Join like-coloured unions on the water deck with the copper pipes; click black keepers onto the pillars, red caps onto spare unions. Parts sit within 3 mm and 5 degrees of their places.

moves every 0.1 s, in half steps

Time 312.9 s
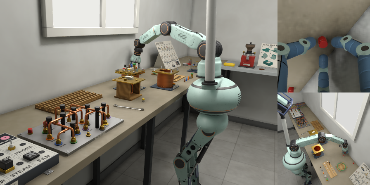C517 R492609778481598510414478546030t500477647i520511647m480511646e555514710

R500520500
R500512500
hold
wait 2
Rt500505500i496498500m504498500
hold
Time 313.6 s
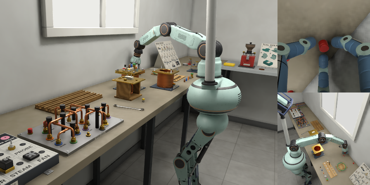C517 R492612778481598511414478546029t500478647i520511647m480511646e555516711

Rt500505500i496498500
Rt500501500i499499500m501500500
Rt500504498i495497498m505497498
Rt500502500i498499500m502499500
Rt500503499i496498499m503498499
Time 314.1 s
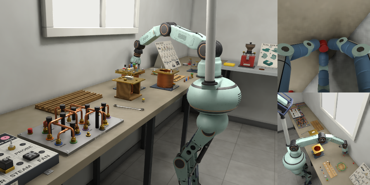C517 R492612778480597511414478546016t500484646i514508646m486508645e555516711

Rt500505498i494497497m506497497
R504500498498500499500t500508497i490495495m509495496
R510500492496500495500t500506498i492496496m507496497
R515500489494500491500i493496497
R519502486492500487500t500504498i495496497m505497497
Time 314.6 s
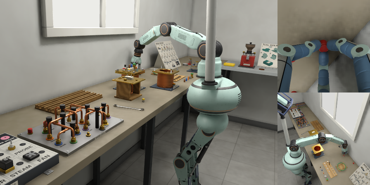C517 R495611777485599507413483547013t500486646i512508645m487507645e555515711

R521504488491500484500t500503498i496497498m504498498
R522504489491500484500t500502499i498498499m502499499
R522502489493500485500t500501499i498499499
R520502489493500485500t500502499i497498499m503499499
R515504493494500488500t500503499i496498498m503498499
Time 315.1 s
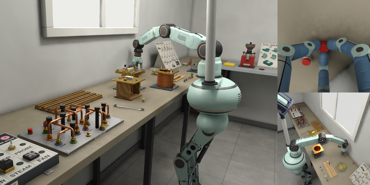C517 R501612773499600500412499547014t500485646i513507645m487507645e554518711

Rt500504498i495497497m504498498
R503502499i495497498
Ri496498498
Rt500504498i495498498m505497498
hold
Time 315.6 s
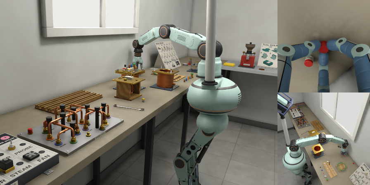C517 R501612773500600500412500547013t500486645i513507645m487507645e554520711

hold
Rm505498498
hold
R499498502m504498498
R499492502
R499478497500498500500
R497456491500496500500
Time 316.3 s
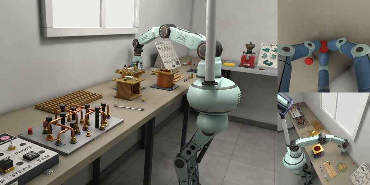C517 R501610773500600499412500547013t500486645i513507645m487507645e554518711

R493446471500488500500
R490452444500476500500
R484456421500468500500
R482456407500462500500
R481456404500460500500
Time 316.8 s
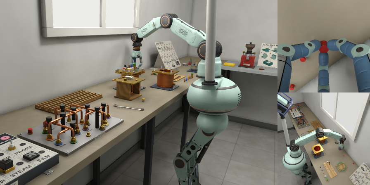C517 R498597756499600500403499525013t500486645i512507645m487507645e554499700

R481454404498460499500
R479454403498460499500
R479454403498460499500
R481452404498460499500
R483452405498462499500
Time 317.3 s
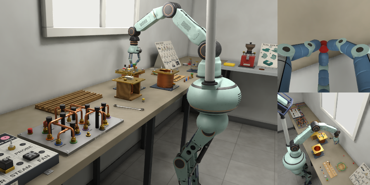C517 R492584730500600500401500486013t500486645i512507645m487507645e555482684

R480452406500462500500
R479450403500460500500
R481452404498460499500
R481456404498460499500
R479460403498460499500
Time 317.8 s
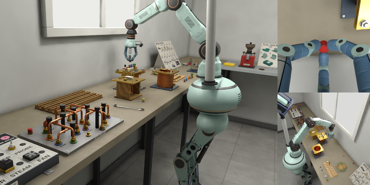C517 R487571703500600501413500451013t500486645i512507645m487507645e558472670

R477464399498458499500
R478472398498458499500i496497498m505498498
R480478399498458499500
R483482408498462499500
R485486427497470501500
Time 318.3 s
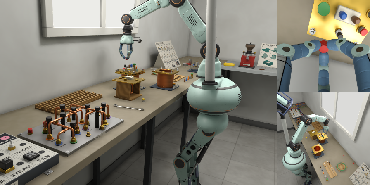C517 R482563676501600501438501421013t500486645i513507645m487507645e559468658

R490492452499480502500
hold
hold
hold
hold
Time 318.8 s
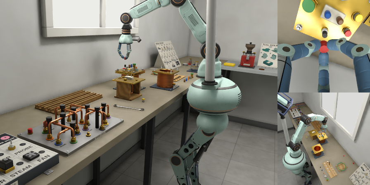C517 R480562670500600500446500416013t500486645i513507645m487507645e559467656

B499502500
B497506500
R499500497 B495513500
B492519499
B489525499
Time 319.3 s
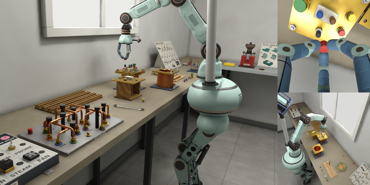C517 R480563665500600500445500416013t500486645i513507645m487507645e559467650

B487529499
B486532500
B486533500
B485534499
B486533499
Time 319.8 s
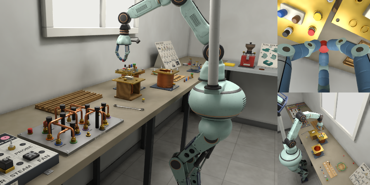C517 R478563646500600500445500416013t500486645i513507645m487507645e557467631

B487531499
B488527499
B490522499
Ri495499499m504497498 B493516500
B496510500
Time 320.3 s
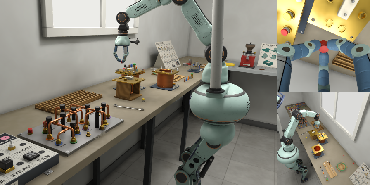C517 R477562631500600501445500417013t500486645i513507645m487507645e556467616

hold
Ri495497497
hold
hold
hold
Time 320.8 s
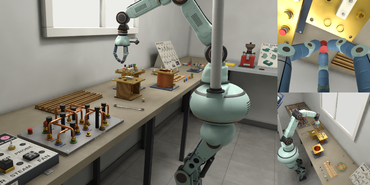C517 R477562630500600500445500417013t500486645i512508645m487507645e556467616

R494510469500488500500
R488520440500474500500
R485528417500466500500
R481532404500462500500
R481532401500460500500
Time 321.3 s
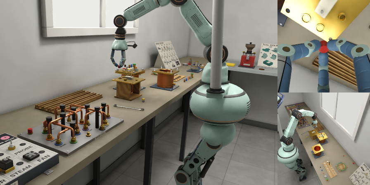C517 R474567616500600501463501407013t500486645i512508645m487507645e552469609

R480534399500458500500i496497498m505498498
R480534399499458502500
R481536401497460501500
R481538404498460499500
R479538403500460500500
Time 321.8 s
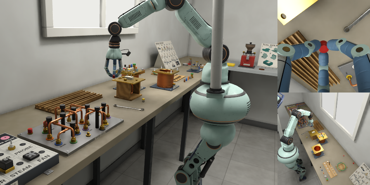C517 R468578586500600501505501400013t500486645i513508645m487507645e544476598

R481540401500460500500
R482540403499460502500
R482538403497460501500
R481538401498460499500
R481540401500460500500
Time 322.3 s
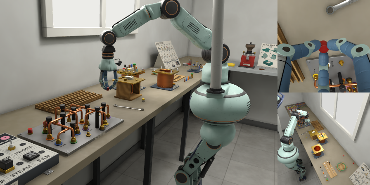C517 R463588559501600501542501409013t500486645i513508645m487507645e536488584

R481542401499460502500
R482540403499460502500
R482538407499462502500
R483536413497464501500
R485534424497470501500
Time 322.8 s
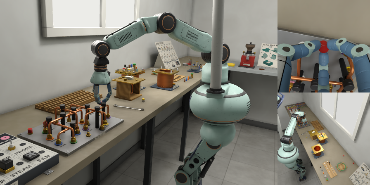C517 R458599533500600501572500431013t500486645i513508645m487507645e531507569

R490530452500480500500
R495526475500490500500
R497516493
R498506499499500502500t500503499m506499498
R499500502499500502500
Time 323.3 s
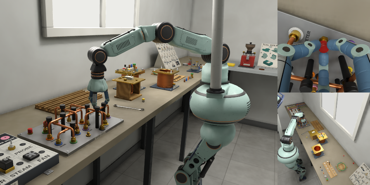C517 R457605526501600501579500438013t500486645i513508645m487507645e529516564

R500498500
hold
R500500500
Rm504497498
R501500503
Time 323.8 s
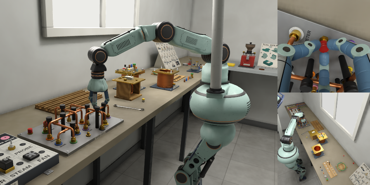C517 R456605526500600501579500438013t500486645i513507646m488508645e530516564

hold
hold
hold
R501500498
R501500496497500501500
R499504497
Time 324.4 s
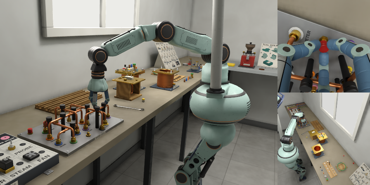C517 R457605526500600500579500438013t500486645i513507646m487507645e530515564

R500510500
R500516500
R500514500
R500508500
hold
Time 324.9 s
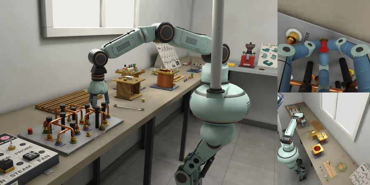C517 R457607526500600499579500438013t500486645i513507645m487507645e529516564

hold
Rt500502499i497499499m502499499
Rt500501500i500500501m500500501
Rt500498500i502501500m498501500
hold
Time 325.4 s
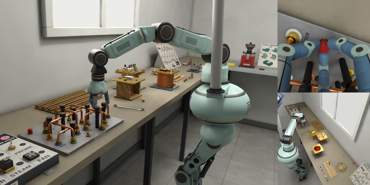C517 R457607526500600499579500438015t500485646i514508646m487508646e529516564

hold
hold
R500490500
R499476502
R499474502502500501500t500499500
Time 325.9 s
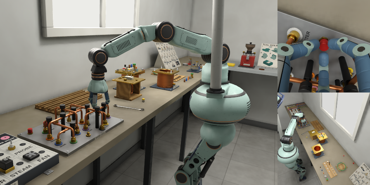C517 R457605526500600499579500438017t500484645i515508645m486508645e530515565

Rt500498501i501501501m499501501
R500498500t500498501i502501501m498501501
R500500500t500498501
hold
Rt500504500i496498500m503498500
Rt500505500
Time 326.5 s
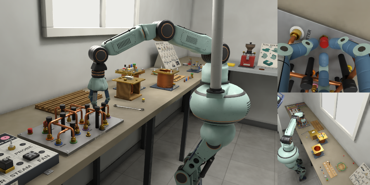C517 R457603526499600500579501438020t500482647i516509646m484509646e530514565

Rt500505500i496498500m503498500
Rt500505500i496498500m503498500
Rt500505500i496498500m503498500
Rt500505500i496498500m503498500
Rt500505500i496498500m504498500
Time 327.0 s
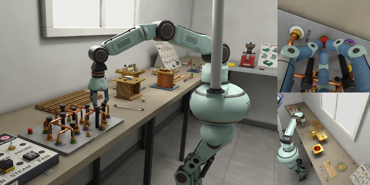C517 R457603526499600500579501438008t500490647i510506647m489506646e530514565

Rt500505500i496498500
Rt500504500i496498500m504498500
Ri496497500m504498501
R500504500m504497500
R500510500t500503499i497498498m502499499
